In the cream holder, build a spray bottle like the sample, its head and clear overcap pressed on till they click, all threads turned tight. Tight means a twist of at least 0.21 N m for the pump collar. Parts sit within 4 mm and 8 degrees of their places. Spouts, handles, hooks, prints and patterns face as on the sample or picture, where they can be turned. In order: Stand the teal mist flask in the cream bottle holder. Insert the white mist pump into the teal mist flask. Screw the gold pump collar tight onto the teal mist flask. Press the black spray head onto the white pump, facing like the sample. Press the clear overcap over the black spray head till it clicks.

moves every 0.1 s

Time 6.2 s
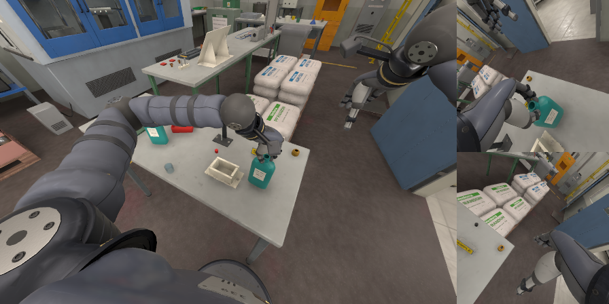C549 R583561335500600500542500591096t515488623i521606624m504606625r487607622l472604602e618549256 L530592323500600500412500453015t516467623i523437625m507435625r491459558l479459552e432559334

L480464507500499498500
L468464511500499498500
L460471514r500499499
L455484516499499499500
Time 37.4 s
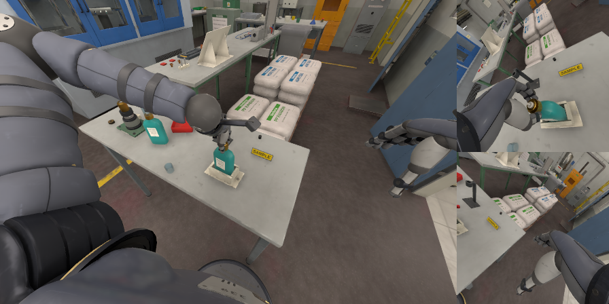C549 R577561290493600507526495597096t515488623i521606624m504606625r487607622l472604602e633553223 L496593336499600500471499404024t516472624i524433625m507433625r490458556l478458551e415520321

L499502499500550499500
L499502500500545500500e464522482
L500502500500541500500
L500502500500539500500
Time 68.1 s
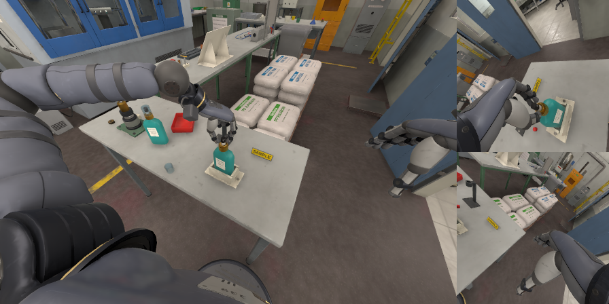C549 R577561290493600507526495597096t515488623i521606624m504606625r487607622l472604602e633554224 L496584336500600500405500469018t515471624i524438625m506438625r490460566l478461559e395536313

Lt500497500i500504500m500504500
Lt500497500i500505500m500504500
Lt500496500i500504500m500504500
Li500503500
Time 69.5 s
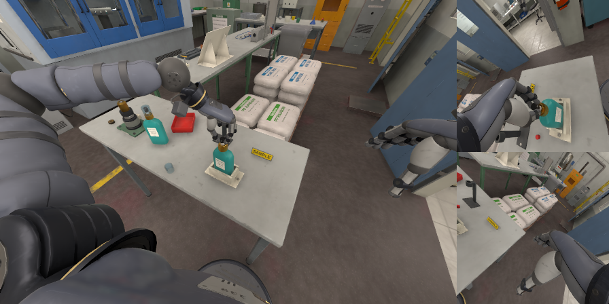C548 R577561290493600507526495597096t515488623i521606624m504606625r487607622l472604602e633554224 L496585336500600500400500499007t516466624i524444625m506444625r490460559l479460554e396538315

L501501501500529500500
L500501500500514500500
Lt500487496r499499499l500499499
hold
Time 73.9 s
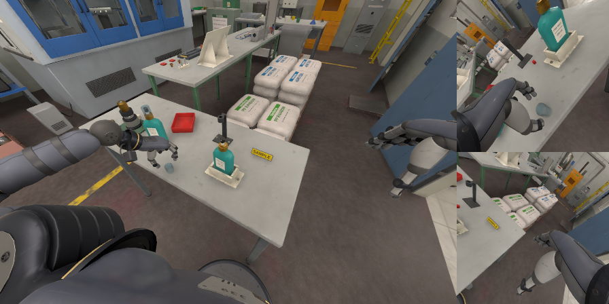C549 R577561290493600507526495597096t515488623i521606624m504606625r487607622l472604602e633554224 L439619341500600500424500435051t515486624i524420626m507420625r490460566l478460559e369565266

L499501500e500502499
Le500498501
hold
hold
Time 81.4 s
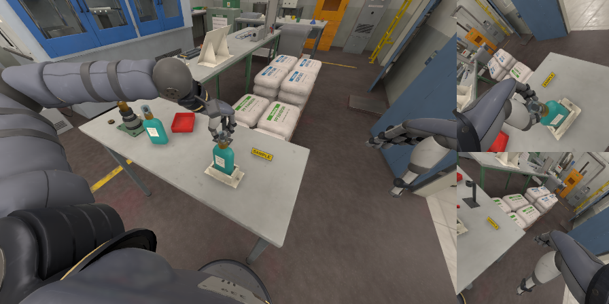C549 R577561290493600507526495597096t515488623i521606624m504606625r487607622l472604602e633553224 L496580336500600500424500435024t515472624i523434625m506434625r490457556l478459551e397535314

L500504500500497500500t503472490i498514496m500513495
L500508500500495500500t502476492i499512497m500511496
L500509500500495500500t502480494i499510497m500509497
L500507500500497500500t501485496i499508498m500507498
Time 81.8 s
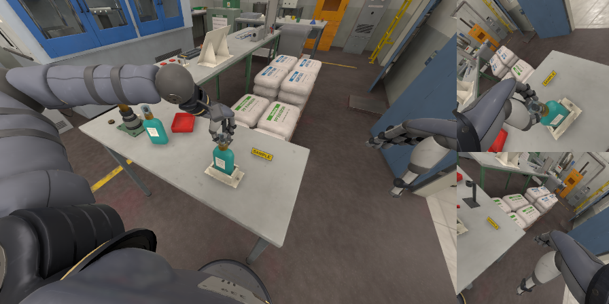C549 R577561290493600507526495597096t515488623i521606624m504606625r487607622l472604602e633554224 L496583336500600500427500431024t515473624i524434625m506433625r490457556l478459551e397536315

L500504500500498500500t500495499i499503499m500503499
L499502499t500501500i499499500m500499500
Lt500501500i500498500m500498500
Lt500502500i500496500m500497500
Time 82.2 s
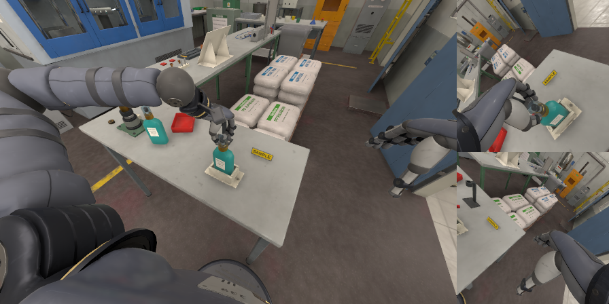C548 R577561290493600507526495597096t515488623i521606624m504606625r487607622l472604602e633554224 L496584336500600500429500430028t515475624i523432625m506432625r490457556l478459551e397536315

L500502501t500503500i500496500m500496500
Lt500512500i500488500m500488500r500502504l500500503
Lt500510500i500491500m500491500r500501504l500501503
Lr500502507l501502506
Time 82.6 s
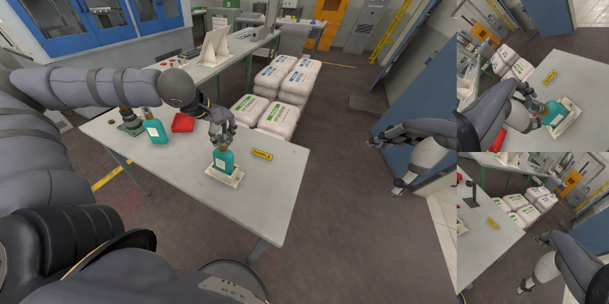C549 R577561290493600507526495597096t515488623i521606624m504606625r487607622l472604602e633554224 L496585336500600500429500430047t514484624i524422625m506422625r490459559l478459553e397536315

L500495499l500501503
L500486500r500500503l500500503
L497476500r500500502l500500502
L491466499r500500502
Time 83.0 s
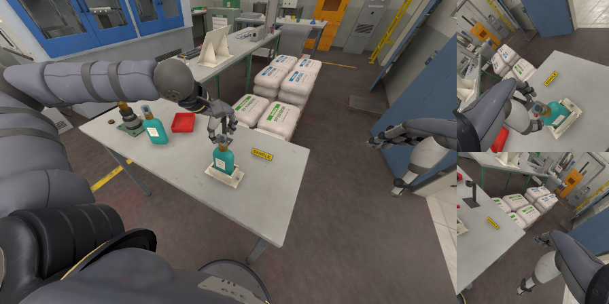C549 R577561290493600507526495597096t515488623i521606624m504606625r487607622l472604602e633554224 L496579336500600500429500430051t514486624i524421625m506421625r490459564l478460557e397534315

L481464497
L468470496r500500501l500500501
L463478496r500500501
L467484497
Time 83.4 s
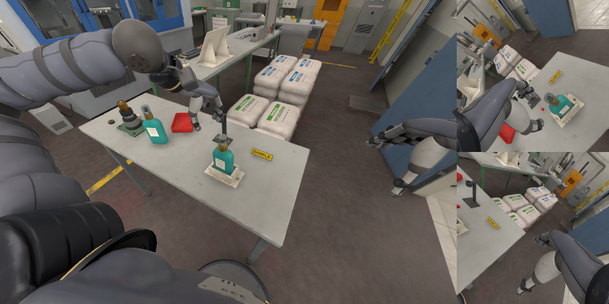C549 R577561290493600507526495597096t515488623i521606624m504606625r487607622l472604602e633554224 L486567335500600500429500430051t514486624i524421625m506421625r490460565l478460559e388537307

L476488498l501501501
L485492498
L492496499
hold
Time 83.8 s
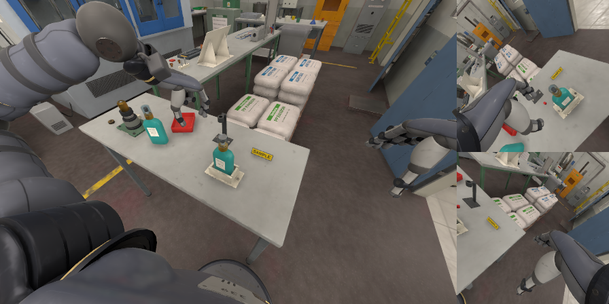C549 R577561290493600507526495597096t515488623i521606624m504606625r487607622l472604602e633554224 L476562334500600500428500430051t514486624i524421625m506421625r490460566l479461560e384541302

L499499500
hold
hold
hold
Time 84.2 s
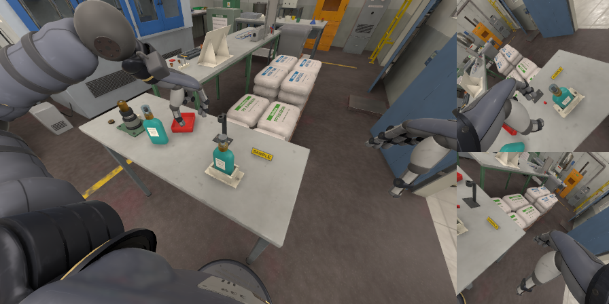C549 R577561290493600507526495597096t515488623i521606624m504606625r487607622l472604602e633554224 L476562334500600500428500430051t514486624i524421625m506421625r490460566l479461560e384540302

hold
hold
hold
hold
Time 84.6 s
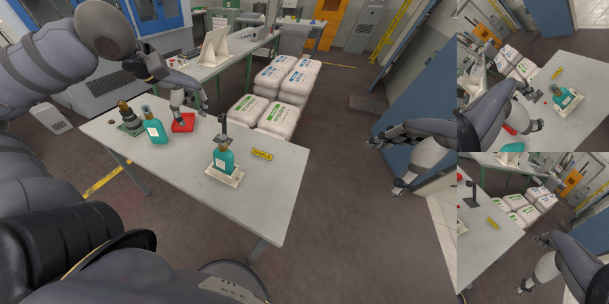C549 R577561290493600507526495597096t515488623i521606624m504606625r487607622l472604602e633554224 L476562334500600500428500430051t514486624i524421625m506421625r490460566l479461560e384540302

done
